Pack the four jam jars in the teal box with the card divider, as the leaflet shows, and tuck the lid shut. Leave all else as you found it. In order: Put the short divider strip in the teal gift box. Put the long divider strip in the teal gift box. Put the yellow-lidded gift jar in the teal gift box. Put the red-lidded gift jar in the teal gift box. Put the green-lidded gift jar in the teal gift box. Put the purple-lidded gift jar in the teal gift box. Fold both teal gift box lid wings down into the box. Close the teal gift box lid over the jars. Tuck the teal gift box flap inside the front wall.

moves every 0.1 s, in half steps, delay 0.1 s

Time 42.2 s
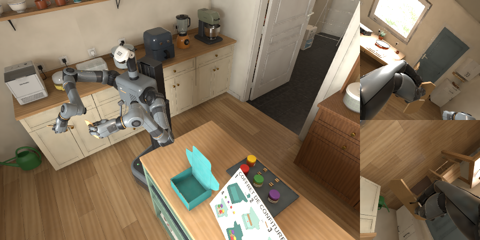C541 R289729509419536546496576435000t517540624i524556625m506556624r486543556e300680585 L386671443416528546548500588000t517462623i524446624m506447624r486457556e466737481

hold
hold
R500500500
R500500500
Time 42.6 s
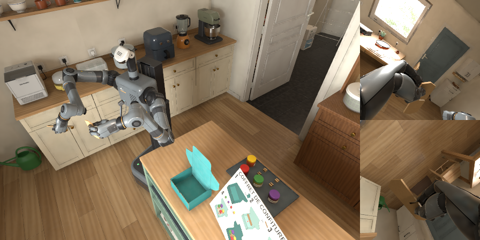C541 R289729509419536546496576435000t517540624i524556625m506556624r486543556e300680584 L386671443416528546548500588000t517462623i524446624m506447624r486457556e466737481

B500500502
B501500508
B503500517
B504500527
R503500495 L503502497 B505500534
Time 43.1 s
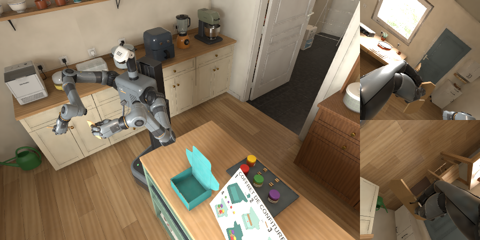C541 R292729503417536543499576435000t517540624i524556625m506556624r486543556e300680578 L392671441414528542544500590000t517462623i524446624m506447624r486457556e470737482

B507500541
B508500548
L502498499 B509500555
B509501561
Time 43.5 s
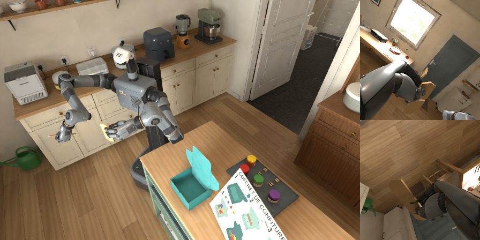C541 R305729483412536530509576436000t517540624i524556625m506556624r486543556e303680559 L413671436409528530531500595000t517462623i524446624m506447624r486457556e484737488

R502500499 B510501566
L504500501 B511501570
L503500501 B512501574
R502500499 B512501576
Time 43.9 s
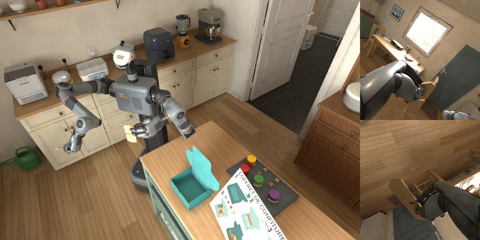C541 R330729457407536511522576439000t517540624i524556625m506556624r486543556e311680531 L445671435404528510510500599000t517462623i524446624m506447624r486457556e503737501

B513501580
B513501581
L503500501 B513501581
B513501582
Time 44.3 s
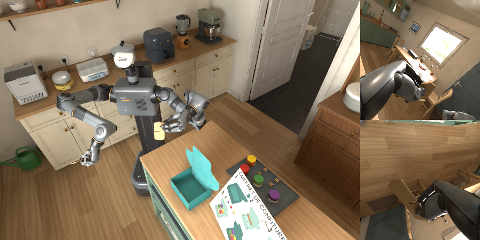C541 R364729435407536488536576447000t517540624i524556625m506556624r486543556e327680502 L481671441405528486485500599000t517462623i524446624m506447624r486457556e521737520

B512501581
B512501579
B512501575
Rt504524490 B512501572
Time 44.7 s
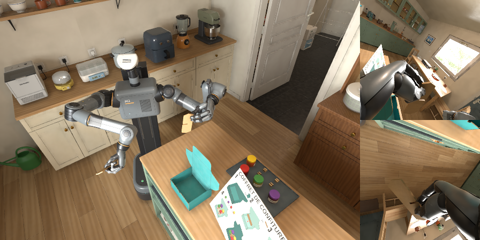C541 R401729422413535466548576457000t517540624i524556625m506556624r486543556e350680479 L514671457411528464462500593000t517462623i524446624m506447624r486457556e534737543

B511501568
B509501562
L498498501 B508501556
B508501550
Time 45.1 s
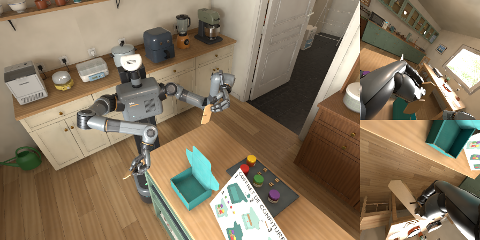C541 R433729419421535450555576467000t517540624i524555625m506556624r486543556e372680464 L537671474420528447445500583000t517462623i524446624m506447624r486457556e540737562

R496498501 B507501543
L497500499 B506501536
R497500499 L497500499 B504501528
B503501520
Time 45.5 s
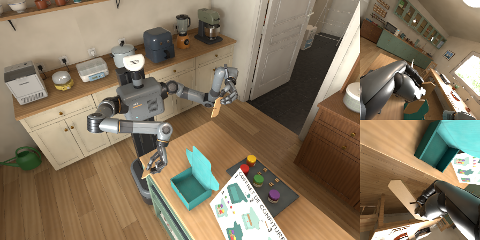C541 R452729419427535441559576473000t517540624i524555625m506556624r486543556e385680457 L549671486426528438436500577000t517462623i524446624m506447624r486457556e541737574

L496498499 B502501512
R496500499 L495498497
hold
hold
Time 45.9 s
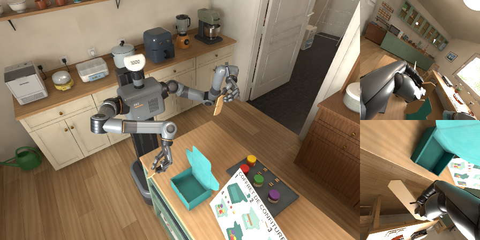C541 R455729420429535440559576475000t517540624i524555625m506556624r486543556e388680456 L550671488428528437434500575000t517462623i524446624m506447624r486457556e542737576

hold
hold
hold
hold
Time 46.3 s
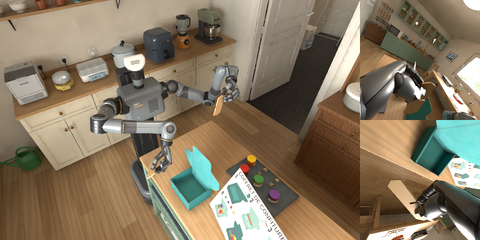C541 R454729420429535440559576475000t517540624i524555625m506556624r486543556e388680456 L550671488428528437434500575000t517462623i524446624m506447624r486457556e542737576

hold
R533516498509492489500 B500500500
R568534496517484480500
R582542494520482477500
R584542493520480475500
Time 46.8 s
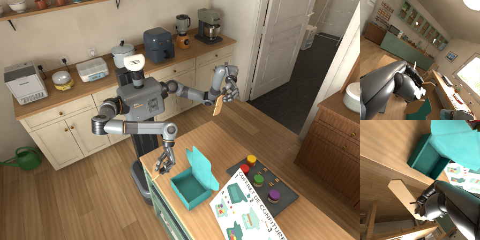C541 R464734419437547438568572485000t517540624i524555625m506556624r486543556e392685455 L550670488428528437434500575000t517462623i524446624m506447624r486457556e542737576

R582542494520480475500
R580542494521480475500
R574538496521480475500e523526499
R563534495520480475500
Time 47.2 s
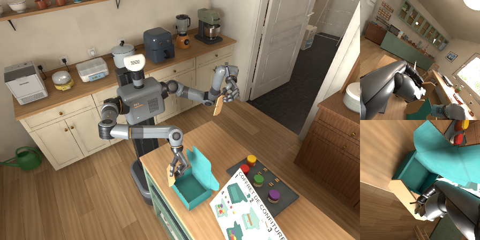C541 R482744418456566440580559506000t517540624i524555625m506556624r486543556e398691455 L550671488428528437434500575000t517462623i524446624m506447624r486457556e542737576

R549526495520480475500
R534520496521480475500
R522512497520480475500
R514510498520480475500
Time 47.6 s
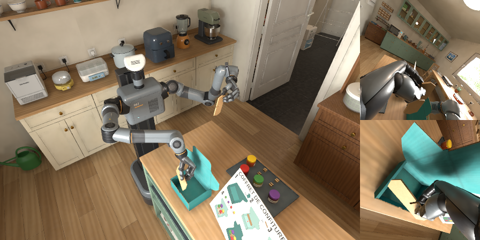C541 R493750417477581446587542526000t517540624i524555625m506556624r486543556e397697454 L550671488428528437434500575000t517462623i524446624m506447624r486457556e542737576

R514510498519480473500
R514512498519480473500
R516512497520480475500
R520514496518480476500
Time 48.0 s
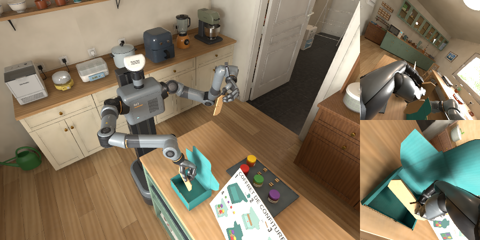C541 R497752417502590457588519543000t517540624i524555625m506556624r486543556e392704452 L550671488428528437434500575000t517462623i524446624m506447624r486457556e542737576

R527520498518480476500
R530522497518482478500
R523514499512490486500
R508506500
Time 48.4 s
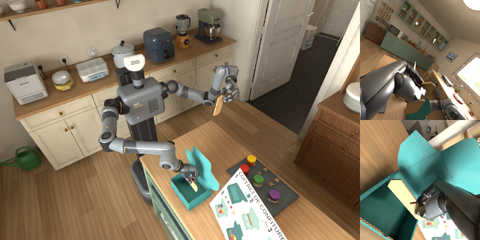C541 R503756417522593470583498556000t517540624i524555625m506556624r486543556e395711452 L550671488428528437434500575000t517462623i524446624m506447624r486457556e542737576

R498500501499500498500
hold
hold
R499524496
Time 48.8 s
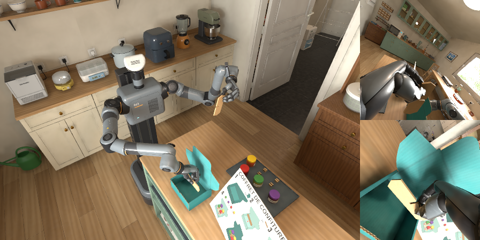C541 R503757417524593471583497556000t517540624i524555625m506556624r486543556e394711452 L550670488428528437434500575000t517462623i524446624m506447624r486457556e542737576

R496548495501498497500e498518501
R497560497
R497560497
R500556500499500498500
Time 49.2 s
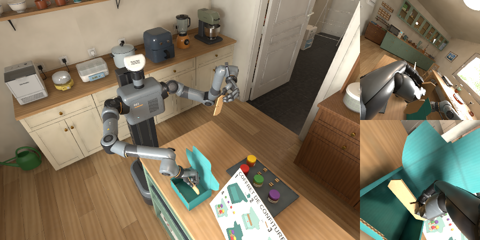C541 R503767416525593471582495557000t517540624i524555625m506556624r486543556e394717453 L550671488428528437434500575000t517462623i524446624m506447624r486457556e542737576

R501550502
R500536500
R500524500
hold
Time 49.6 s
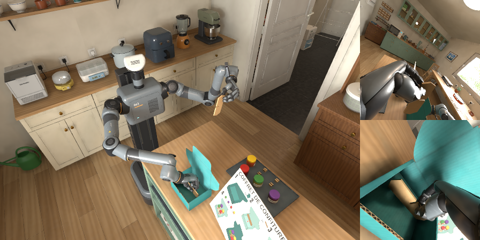C541 R503776416526592471582495557000t517540624i524555625m506556624r486543556e395721454 L550671488428528437434500575000t517462623i524446624m506447624r486457556e542737576

Rt503518493i499487495m500493497
Rt501506498i500496498m500497499
Rt500499500i500501500m500501500
Rt500499500i500501500m500501500
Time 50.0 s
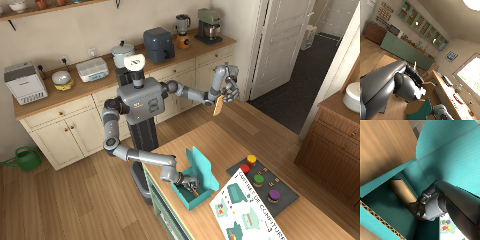C541 R503777416526592471582495557001t517539624i524556625m506556625r486543556e395721454 L550671488428528437434500575000t517462623i524446624m506447624r486457556e542737576

Rt500499500i500502500m500502500
Rt500498500i500502500m500502500
Rt500494500i501505500m500506500r500499502
Rt500491500i501507500m500508500r500499505
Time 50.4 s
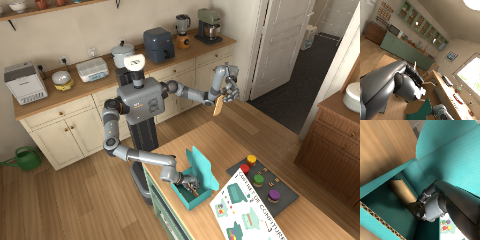C541 R503777416526592471582495557006t517536624i525559625m506559625r486543556e395721454 L550671488428528437434500575000t517462623i524446624m506447624r486457556e542737576

Rm500505500r500497506
Rr500498506
Rr500499505
Rr500500504
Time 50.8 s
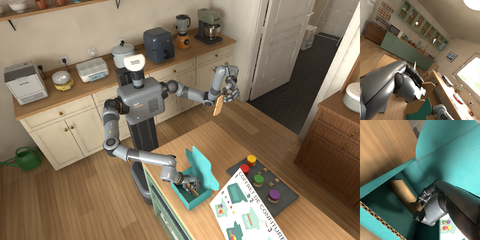C541 R503777416526592471582495557020t516528624i525565625m506565625r487540563e395721454 L550671488428528437434500575000t517462623i524446624m506447624r486457556e542737576

hold
hold
R500480500 L466518473507502489500
R498456501 L432534444514504477500
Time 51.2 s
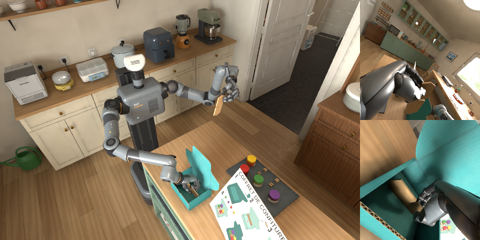C541 R503777416525592471582495557021t516528624i525565625m506565625r487540566e395721453 L549671488428529437434500575000t517462623i524446624m506447624r486457556e542736576

R497426499e494462494 L418540431516506470500
R491408499502504499500e487452491 L417542434515508468500
R469420493506516498500e455460491 L418540439515508468500
R444440488508528498500e426466490 L417540440517506467500
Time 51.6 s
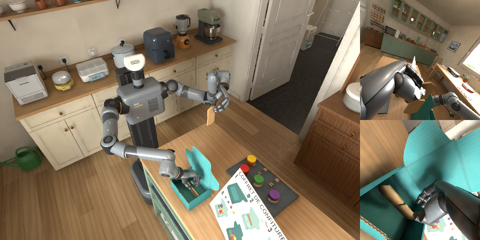C541 R502760416525592471584494555021t516528624i525565625m506565625r487540566e390712452 L532681473434552445439505579000t517462623i524446624m506447624r486457556e543732572

R423448482510534497500 L412538439517506467500
R414452479511534496500 L408536440517506467500
R411452477511534495500 L408534445520504469500
R414456480511534496500 L408536447520502471500
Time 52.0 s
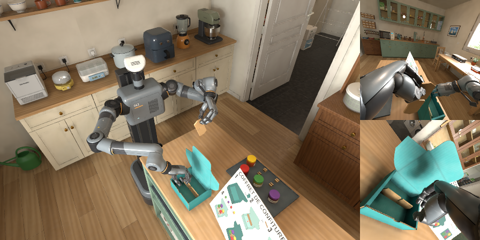C541 R485749412520594472594489531021t516528624i525565625m506565625r487540566e370706452 L513690460447573457444509583000t517462623i524446624m506447624r486457556e543724560

R426462483511534496500 L410538446521500473500
R435466485511534496500e439466519 L411542444523498472500
R436468484510534499500e449470518 L415546443523498474500
R434464483510534499500e446474523 L419552441523500474500
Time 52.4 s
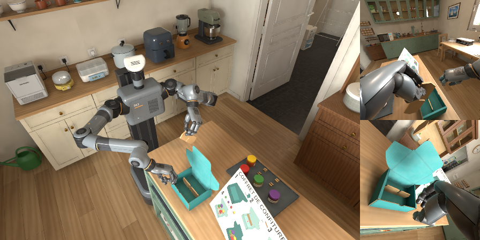C541 R468741408516596475599485505021t516528624i525565625m506565625r487540566e356699456 L494699449465589471446506584000t517462623i524446624m506447624r486457556e536714543

R428464483512536498500 L429562438525500473500
R421458483512536498500 L441570437525500471500
R417456482510534499500 L458578438520502471500
R414454479510534499500 L475586439520504469500
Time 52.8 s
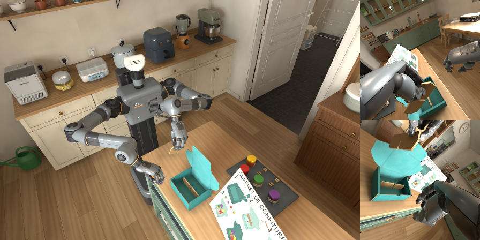C541 R452732405511597480596484477021t516528624i525565625m506565625r487540566e344694462 L480714436485598489447501585000t517462623i524446624m506447624r486457556e523708526

R412452479513534500500 L492590442517504467500
R411450477513534500500 L506592444515504468500
R413452477511534501500 L519594446515506466500
R417452475511534501500 L529594451513506467500e456508472
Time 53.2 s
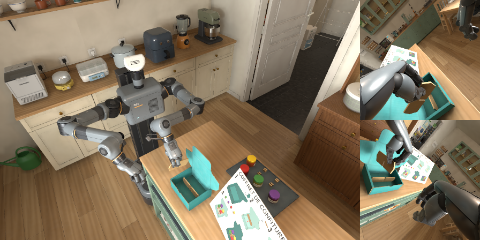C541 R432722400507599486587487452021t516528624i525565625m506565625r487540566e335690470 L480733423509600503450502586000t517462623i524446624m506447624r486457556e511708517

R418452473511536503500 L541594456513506467500
R418452471511536503500 L549590462513504469500
R417450469511534503500 L537586476510504478500
R415448470509534503500 L520576490505502490500
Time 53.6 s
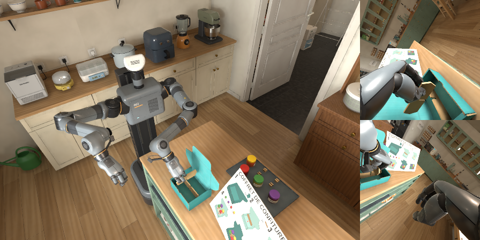C541 R414712394503600493571493430021t516528624i525565625m506565625r487540566e332687474 L489753414534593513453505588000t517462623i524446624m506447624r486457556e502713512

R418448471509534503500 L508548498
R429450474509532503500
R459470483507520502500e508488498
Re503492501
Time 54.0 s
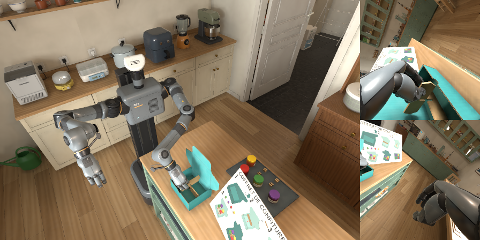C541 R397701388500600500552500415021t516528624i525565625m506565625r487540566e332685474 L490761414536592514454505589000t517462623i524446624m506447624r486457556e501715512

R500498500
hold
R500500500498500501500
hold
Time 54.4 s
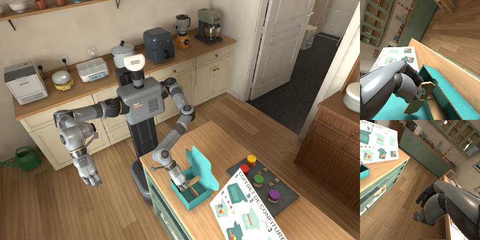C541 R397701388500600500551500414021t516528624i525565625m506565625r487540566e332684474 L491761414536592514454505589000t517462623i524446624m506447624r486457556e501715512

L503500501
hold
hold
L501500502
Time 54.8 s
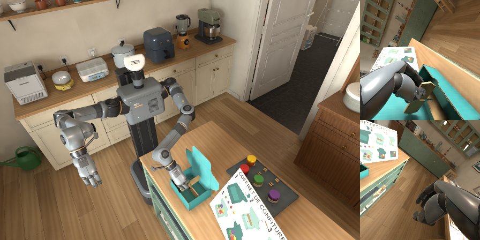C541 R397701388500600500551500414021t516528624i525565625m506565625r487540566e332685475 L491761414536592514454505589000t517462623i524446624m506447624r486457556e501715512

hold
hold
L501502502
L501504502500502500500
L503504501
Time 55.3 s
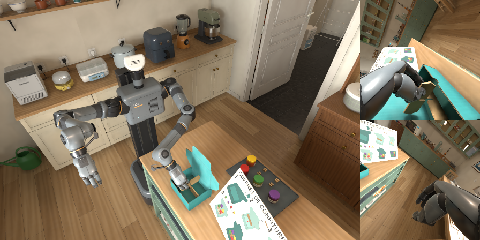C541 R397701388500600500551500414021t516528624i525565625m506565625r487540566e332685475 L491762414536592514454505589000t517462623i524446624m506447624r486457556e502716513

L503502501
L501506502
L500514500
L500520500
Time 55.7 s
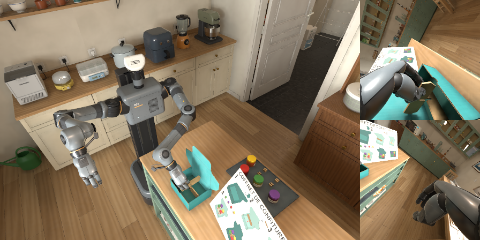C541 R397701388500600500551500414021t516528624i525565625m506565625r487540566e332685475 L491763414536592513455505589000t517462623i524446624m506447624r486457556e502717513

L500522500
L500522500
L498524501
L498524501e498504501
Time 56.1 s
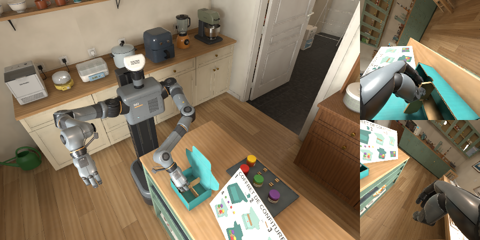C541 R397701388500600500551500414021t516528624i525565625m506565625r487540566e332685475 L491768414536592513455504589000t517462623i524446624m506447624r486457556e501719513

L501524502
L503528501
L500532500
L500520500
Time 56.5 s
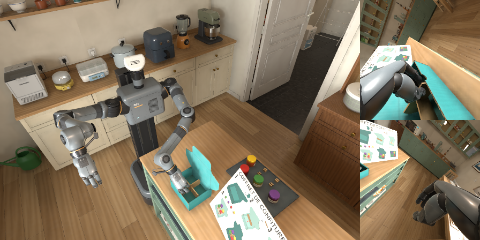C541 R397701388500600500551500414021t516528624i525565625m506565625r487540566e332685474 L491774414536592513455504589000t517462623i524446624m506447624r486457556e500721513

hold
hold
Lt502488496i499507497m500505497
L500502500t500501500i500501500m500501500
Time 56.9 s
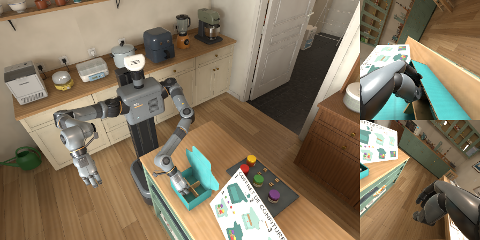C541 R397701388500600500551500414021t516528624i525565625m506565625r487540566e332685474 L491775414536592513455505589000t517462623i524446624m506447624r486457556e500722513

Li500499500m500499500
Lt500501500i500498500m500498500
Lt500501500i500498500m500498500
Lt500502500i500497500m500497500
Lt500509500i501491500m500490500r500502504
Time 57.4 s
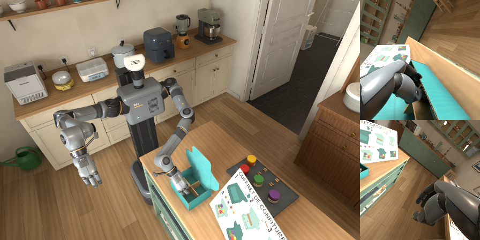C541 R397701388500600500551500414021t516528624i525565625m506565625r487540566e332685474 L491775414536592513455505589004t517465623i524443625m506445625r486457556e500722513

Lt500507500i501490500r500503506
L500500500t500504500i501490500r500502507
Lr500501506
Lr500500504
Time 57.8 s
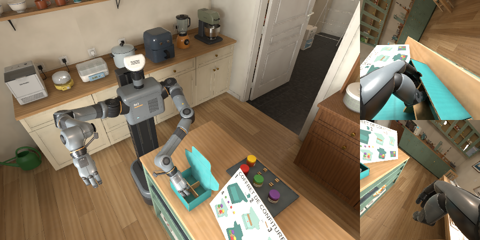C541 R397701388500600500551500414021t516528624i525565625m506565625r487540566e332685474 L491776414536592513455505589021t517472623i525432624m506435625r487460563e500722513

Li500501500
Li500502500r500500501
Li500503500r500500501
Li500503500
L500488500t500497500i500504500m500505500
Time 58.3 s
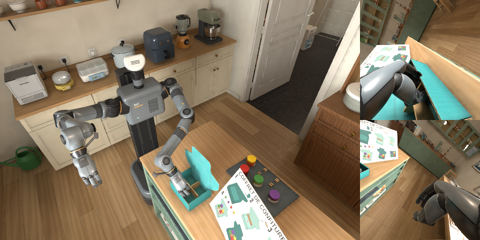C541 R397701388500600500551500414021t516528624i525565625m506565625r487540566e332685474 L491776414536592513455505589021t517472623i525433624m506435625r487460566e500722513

L500470500i500504500
L501444502t500501500i500500501m500499500
L501416502i500498500
L501404516500504500500e529456506
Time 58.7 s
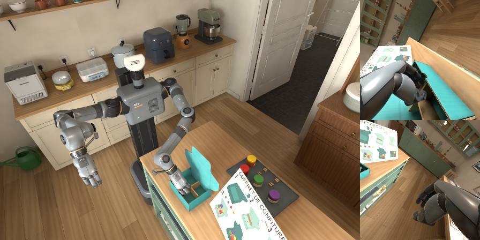C541 R397701388500600500551500414021t516528624i525565625m506565625r487540566e332685474 L491767414536592513455505589017t517470623i525436625m506437625r487460567e502717513

L500412546499508503500e563456527
L501424571499510503500e578470543
L499432584499510503500e574478544
Re500502500 L496438587499508504500
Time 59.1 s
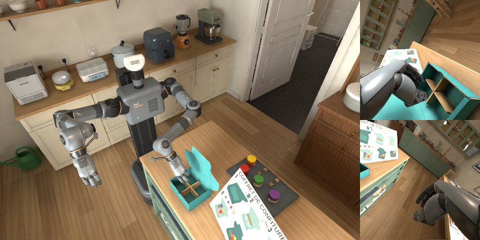C541 R396701388500600500551500414021t516528624i525565625m506565625r487540566e332685474 L491748425536593509461506592020t517472623i525435624m506435625r487460567e517710521

L492440588500506506500
L492440590501504510500
L495446594502504512500
L506450592500506515500
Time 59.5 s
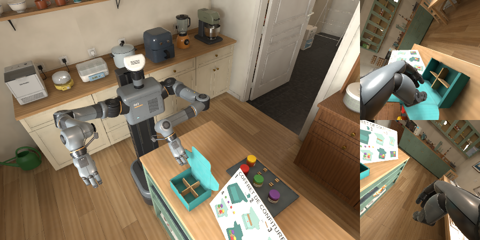C541 R396701388500600500551500414021t516528624i525565625m506565625r487540566e332685474 L489735444531595506465505593020t517472623i525434624m506435625r487460567e529707532

L521456594500506519500
L540464590501508523500
L563472583499512525500
L581484571498516528500
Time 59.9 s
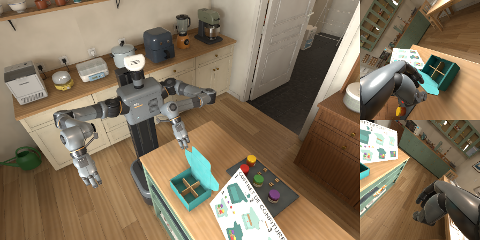C541 R396701388500600500551500414021t516528624i525565625m506565625r487540566e332685474 L495726464517598503471502596020t517472623i525434624m506435625r487460567e541708552

L592492561498518528500
L574496544498514521500
L536498520499506511500
hold
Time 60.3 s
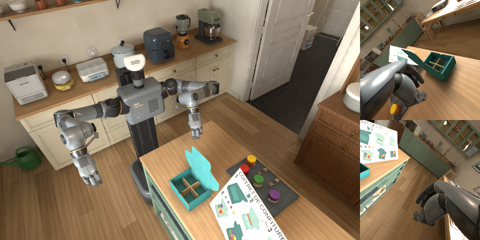C541 R397701388500600500551500414021t516528624i525565625m506565625r487540566e332685474 L511724475501600500481501598020t517472623i525434624m506435625r487460567e546710575

hold
hold
hold
L503500503
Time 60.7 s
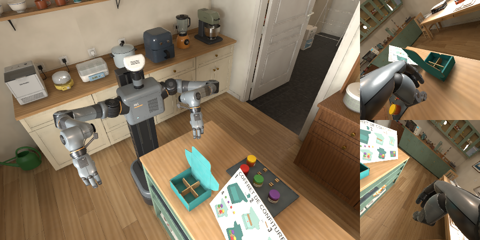C541 R396701387500600500551500414021t516528624i525565625m506565625r487540566e332685474 L510724475500600500481500598020t517472623i525434624m506435625r487460567e546710574

L505502503
hold
hold
hold
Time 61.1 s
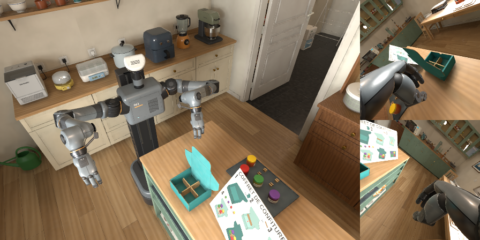C541 R397701388500600500551500414021t516528624i525565625m506565625r487540566e332685474 L511725475500600500481500598020t517472623i525434624m506435625r487460567e546710575

hold
Lt500501501i500498501
Lt500510502i501488502m500493501r500501505
Lt500523502i502478502m500479502r500497526
Lt500532499i503468499m500472502r498471550
Lt501527498i503472497m500472500r496443547
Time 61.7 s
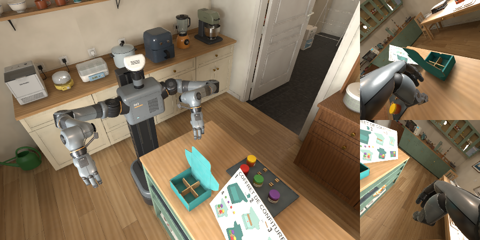C541 R397701388500600500551500414021t516528624i525565625m506565625r487540566e332685474 L511725475500600500481500598052t517488626i527417627m506421627r487460585e547710575

Lt500520497m500481499r495444525
Lm500486497r497462503
Lm500493498r498482497
Lr499492498
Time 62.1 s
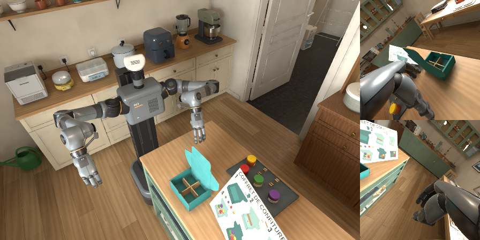C541 R397701388500600500551500414021t516528624i525565625m506565625r487540566e332685474 L511725475500600500481500598096t517513622i529394624m506395625r483398622e547710575

hold
Rt500499500i500502500
Rt500491501i501512502m500492494
Rt500476501i502526502m500482478
